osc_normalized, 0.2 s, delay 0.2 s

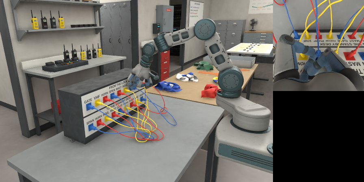R 685 -38 189, 42 -1 -91, 65 70 29, 25, tips 0 -25 127, -23 0 98, 0 20 157, -20 0 156. Base. Camera -8 963 571, 54 -78 -31, -83 -56 -2

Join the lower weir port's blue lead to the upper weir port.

[0.000, 0.000, 0.000, 0.000, 0.000, 0.000, 0.87, 0.000, 0.000, 0.000, 0.000, 0.000, 0.000, 0.000, 0.000, 0.000, 0.000, 0.000, 0.000, -0.002, 0.000, -0.001]
